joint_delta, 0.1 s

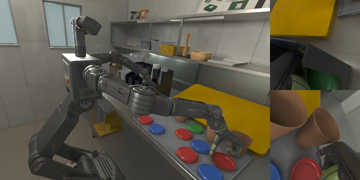R joints 90 84 -103 63 74 -46 20, 429 -735 43, -10 -13 -99, 82 -57 -1, 71, tips 15 -12 123, 15 104 124, 6 44 74, -10 40 66, -22 39 60. L joints 97 5 -115 71 76 -43 34, 590 -57 30, 8 16 -98, -75 66 5, 59, tips 15 5 125, 15 -95 126, 6 -44 67, -10 -42 59, -22 -40 54. Torso joints 390. Base. Camera -198 -904 512, 54 76 -36, 83 -55 6

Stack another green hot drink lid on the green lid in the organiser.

R500500500500500500500499t500499500i500502499m500500500r500500500l501500499 L500503499504497500503485t500495501i500504501m500500500r500500500l500500500
